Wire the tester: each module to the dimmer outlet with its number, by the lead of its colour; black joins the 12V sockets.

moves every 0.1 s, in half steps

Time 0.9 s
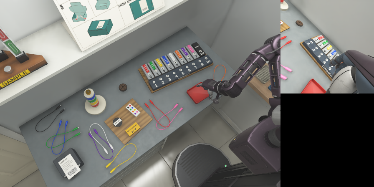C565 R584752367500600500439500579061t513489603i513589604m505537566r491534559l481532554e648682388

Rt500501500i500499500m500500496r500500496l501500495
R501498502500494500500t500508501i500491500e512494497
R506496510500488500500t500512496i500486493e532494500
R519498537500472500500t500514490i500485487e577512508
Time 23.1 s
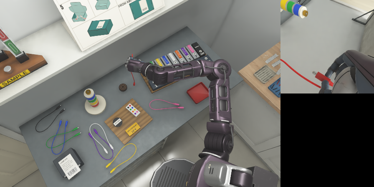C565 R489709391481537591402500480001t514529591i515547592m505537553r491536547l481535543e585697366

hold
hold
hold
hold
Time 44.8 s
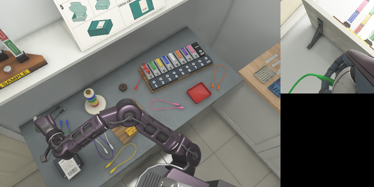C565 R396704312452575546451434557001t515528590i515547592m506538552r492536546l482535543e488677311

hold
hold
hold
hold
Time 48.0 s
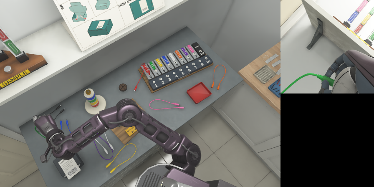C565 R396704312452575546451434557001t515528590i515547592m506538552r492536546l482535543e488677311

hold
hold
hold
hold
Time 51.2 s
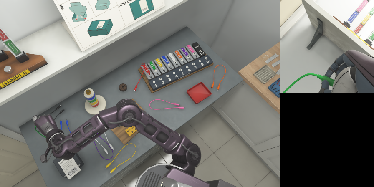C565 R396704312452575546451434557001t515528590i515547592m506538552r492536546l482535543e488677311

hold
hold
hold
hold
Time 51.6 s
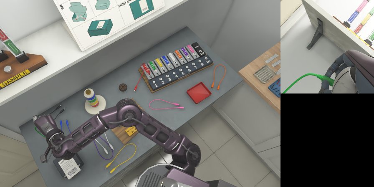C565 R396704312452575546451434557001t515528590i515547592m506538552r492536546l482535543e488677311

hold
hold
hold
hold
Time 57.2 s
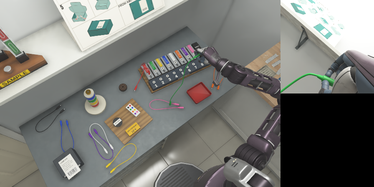C565 R564699389448566554454425547002t515528590i515547592m506538552r491537547l481535542e660703333

hold
hold
hold
hold
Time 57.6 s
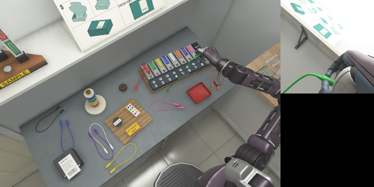C565 R565699389447566554454425547002t515528590i515547592m506538552r491537547l481535542e660703333

hold
hold
hold
hold
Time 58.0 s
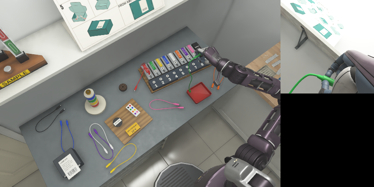C565 R565699389447566554454425547002t515528590i515547592m506538552r491537547l481535542e660703333

hold
hold
hold
R503496512
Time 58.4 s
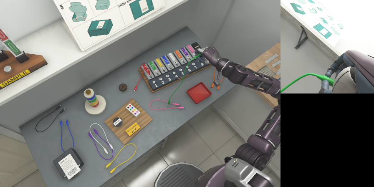C565 R565699389447566554454425547002t515528590i515547592m506538552r491537547l481535542e660703333

R509492532
R520492562
R527496582
R525502578t502514493i503486490r500499500
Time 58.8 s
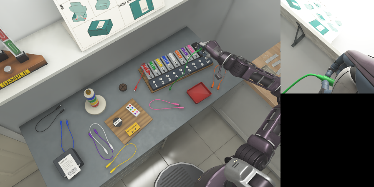C565 R568698399447566554454425547002t515528590i515547592m506538552r491537547l481535542e659702334

R519506556t502517491i504484488
R509506527t503519489i505482486
Rt503521486i505480483
R499500498500502500500t502517490i504483487
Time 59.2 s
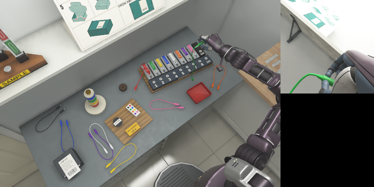C565 R571699407447566554454425547002t515529590i515547592m506538552r491536547l481535542e658701335

R498498497t502513494i503487491m500500499r500501499l500501500
Rt502511495i503488492
Rm500499500l501500500
Rt501512494m500500501
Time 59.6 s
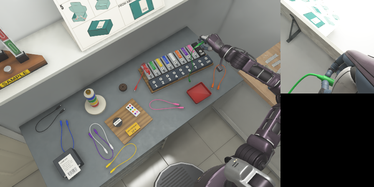C565 R571699407448566554454425548002t515528591i515547592m506538552r491537546l481536542e658701335

hold
R497498495
hold
hold
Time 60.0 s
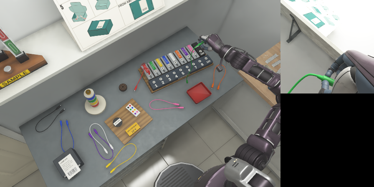C565 R570699407448566554454425548002t515528590i515547592m506538553r491537546l482535542e658701335

hold
hold
hold
hold
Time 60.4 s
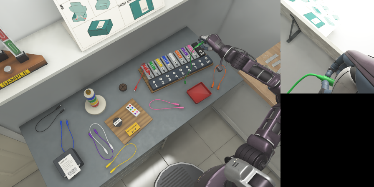C565 R570699407448566554454425548002t515528590i515547592m506538553r491537546l482535542e658701335

hold
hold
hold
hold
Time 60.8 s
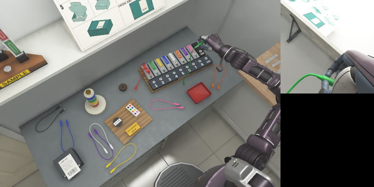C565 R570699407448566554454425548002t515528590i515547592m506538553r491537546l482535542e658701335

hold
R495514496
R490532494
R483566491
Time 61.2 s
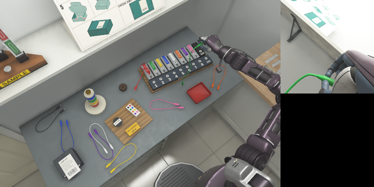C565 R570701407448566554454425548002t515528590i515547592m506538553r491537546l482535542e658702335

R478592490
R483610491
R497612495
R528602504499500498500
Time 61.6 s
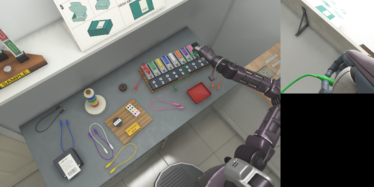C565 R567720406448566554454425548002t515528590i515547592m506538553r491537546l482535542e658711336

R558586512497502495500
R581560524489510490500
R590540531480516482500
R592528534469524474500
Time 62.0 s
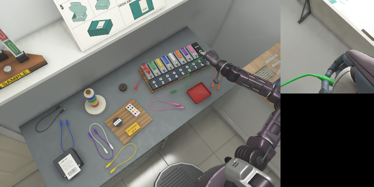C565 R581733410455572552453431555002t515528590i515547592m506538553r491537546l482535542e664715332

R590532531460528470500t502514493i503486490r500499501l500500501
R594548526454530469500t502517491i504484488
R598564521455530471500t503519489i505482486
R601582518456528472500t503521486i505480483
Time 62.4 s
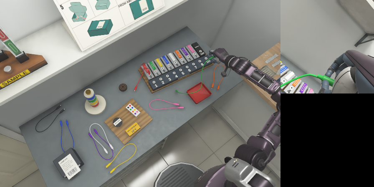C565 R600742415478591536455458579002t515529590i515547592m506538553r491536547l481535543e665714331

R598594512459526478500t504523485i506479481
R590608508464524482500t504524484i506478480
R581614504469520486500
R570622501475516489500
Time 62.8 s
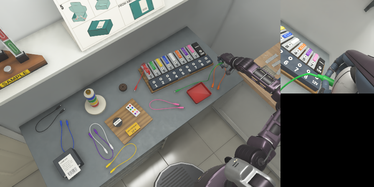C565 R616759417493598517464481591001t515529590i515547592m506538553r491536547l481535543e664716332

R562628499479514492500
R547636498484512493500
R536640498488508495500
R521638500493506495500
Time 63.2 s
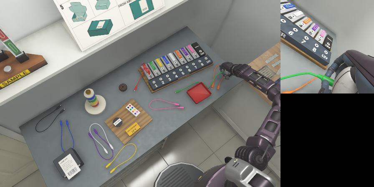C565 R628788416499600503471497596001t515529590i516547592m506538553r491536547l481535543e660718336

R514634501496504498500e452556533
R506618499496502498500
R505596497497502499500
R501560497
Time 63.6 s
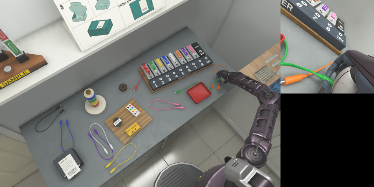C565 R630811417500600499473501596001t515529590i515547592m506538553r491536547l481535543e651728341

R499534498t503522486i506479482
R498512497t502518490i505482486m500500499r500501499l500500499
Rt501513493i503485489r500501498l500501499
Rt501510495i503488492r500501499
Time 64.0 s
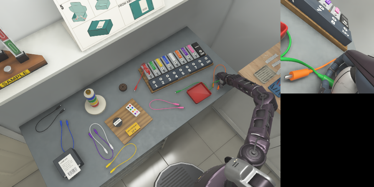C565 R631815417500600500473500596001t515529590i516547592m506538552r491537546l481535542e649732342

Rl501500500
hold
hold
hold
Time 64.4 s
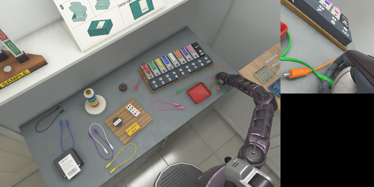C565 R631815417500600500473500596002t515529590i515547592m506538552r491537546l482535542e649732342

hold
hold
Rt500506498i501493496
Rt500501500i500499500
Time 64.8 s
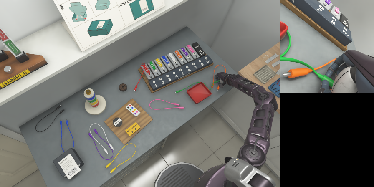C565 R631815417500600500473500596002t515528590i515547592m506538552r491537546l482535542e649732342

Rt500498500i500502500
Rt500496500i499504500
Rt500493499i499509499m500499503r500499502l500499501
Rt499493500m500499505l500499503
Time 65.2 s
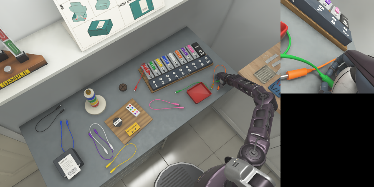C565 R631815417500600500473500596009t515524590i515552592m506538552r492537547l482535542e649732342

Rt499496500r500499503l501498505
Ri500501500m500500505r500498505l500499503
Rt500499500m500500505r500499503l501498503
Rm500500505r500498504l501499502
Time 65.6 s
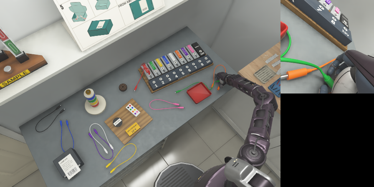C565 R631815417500600500473500596014t514520590i514556591m506537559r492535552l482533547e649732342

Rl501499502
Rr500499503
R498492497l500500501
R498480497
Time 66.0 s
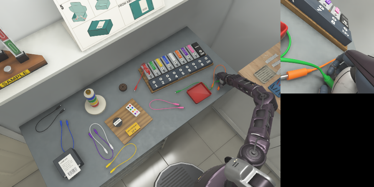C565 R631815417500600500473500596015t514520590i514556591m506537562r492533555l482532549e649731342

R498462497t500501500
R498442497t500503500l500501501
R496434498
R498440497
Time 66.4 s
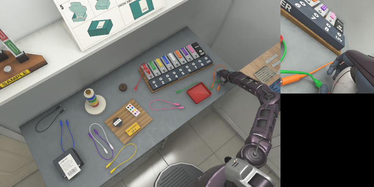C565 R631806417500600500473500596013t514522590i514556591m506537562r492533555l482533550e653726340

R493436495
R484418493499500503500
R462410487500498507500
R432426479497496511500
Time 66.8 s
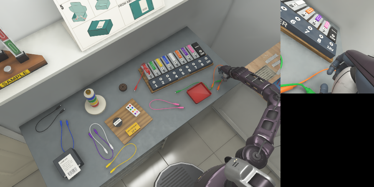C565 R628792416498600500473500596012t514522590i514556591m506537562r492533555l482533550e658722337

R399456471496494516500
R375484469493492520500
R363504464491492524500e467494526
R359516464491492524500e453498534
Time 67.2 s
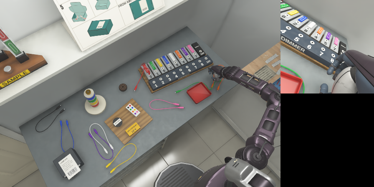C565 R607787411487599496469500595012t514522590i514556591m506537562r492533555l482533550e656720339

R360524463491492524500e449502532
R365534463493492523500e443512533
R375550464493492523500
R391564469493494520500
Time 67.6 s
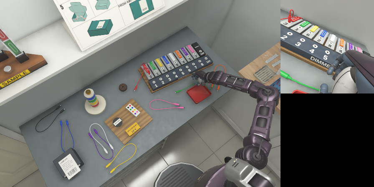C565 R581794404473596489464500593012t514522590i514556591m506537562r492533555l482533550e645722345

R419566476495496515500
R447556485496498509500
R473536490499498505500
R490514494
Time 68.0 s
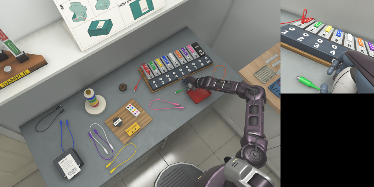C565 R569804401466593486462500593012t514522590i514556591m506537562r492533555l482533550e636728349

hold
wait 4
R501498497
hold
hold
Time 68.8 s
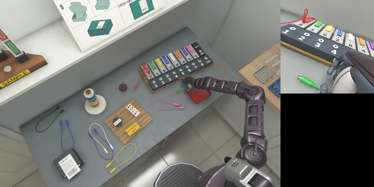C565 R569805401466593486462500592012t514522590i514556591m506537562r492533555l482533550e636728349

hold
R490508494500502500500
R481518491
R468534484500502500500
R464540482500502500500
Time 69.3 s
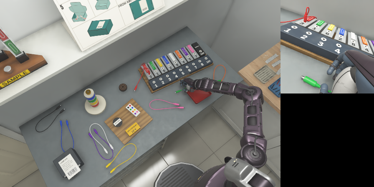C565 R567807400465593486463500593012t514522590i514556591m506537562r492533555l482533550e634731349

R469542483
R482538490502502499500
R493530495
R498520497
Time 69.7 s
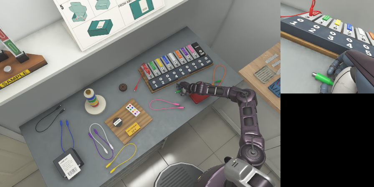C565 R562815398466593487464500593012t514522590i514556591m506537562r492533555l482533550e630738349

hold
R501502497500500500500
R499502498
hold
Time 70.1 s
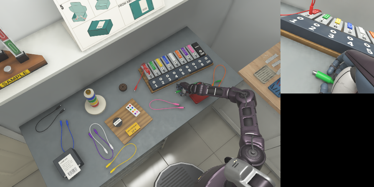C565 R562816398465593487464500593012t514523590i515556591m506537562r492533555l482533550e630738349

Rt500500501
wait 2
Rt500504501i500496501
R499500498t500504500
Rt500504500i501495500
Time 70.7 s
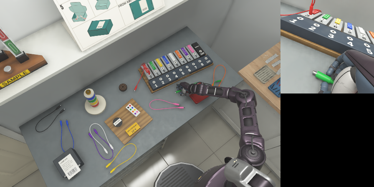C565 R562816398465593487464500593007t515526590i515553592m506537562r492533555l482533550e630738349

R499500498i501495500
R498496497t500502500i501495500
R498490497t499497500i500495500
R498484497t500499499i500499499
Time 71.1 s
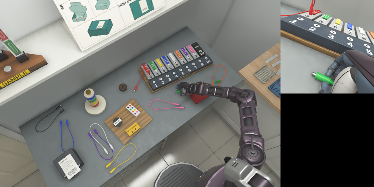C565 R562815398465593487464500593005t514525591i515548592m506537562r492533555l482533550e630738349

R501482497t500502498i500498498m500499499r500501499l500500499
Rt501505498i501498498m500500497r500500497l500500498
Rt500502499i500499499
Rt500503500i500498500m500500497r500500498l501500498
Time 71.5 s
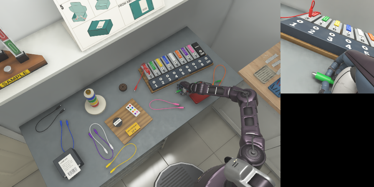C565 R562814398466593487464500593004t515527589i516548591m506537559r492533553l482533548e631737349

Rm500500497r500500498l501500498
Rr500501498
Ri501496498
R498490497501498497500t501506498i501493497l500501499
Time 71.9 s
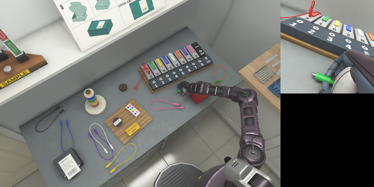C565 R562814398466593487464500593003t514527590i515548592m506537557r492534551l483533546e631737349

R499476498503494494500t501510495i502490494m500500499r500501499
R499448498509484483500t502513494i503489493m500500498r500501498l500500498e504452507
R503418498514474473500i503489493m500500498l500500498e506428510
R505390497519464466500t502514493i503488493m500500498r500500498
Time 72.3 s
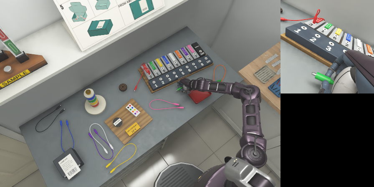C565 R563803399478597490453499588001t515528590i515547591m506537555r492535549l482534544e632729350

R511376498523460464500t502516491i503486491m500501498r499501498l500501499
R517370502526458462500t503518490i504483489l500501499
R524370502529458462500t503520488i504481487
R532370502533458465500t503522485i505480484e537440483
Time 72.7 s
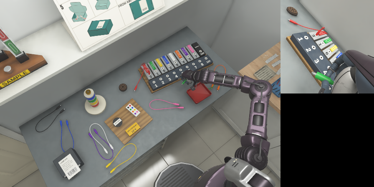C565 R567779400503600505431499573001t515528590i516546592m506538553r491536547l482535543e636715349

R537370504535458468500t504524483i506478482e542444478
R543370507537458469500e547452473
R549370508538458471500
R557372511540458474500
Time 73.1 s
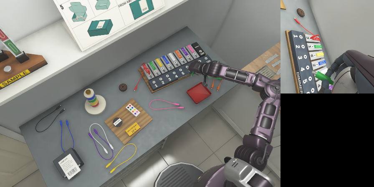C565 R576755402517593531414499551001t515529590i516546592m506538553r491536547l482535543e645706344

R564374511542458478500
R571376514542458480500
R576378516543460482500
R580380518543460486500
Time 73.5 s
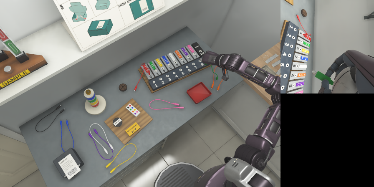C565 R590731406515579560403499526000t515529590i515547592m506538553r491536547l482535543e656706337

R584386521545462490500
R568392518542466492500
R540400509538472494500
R486420496532480495500e501484497
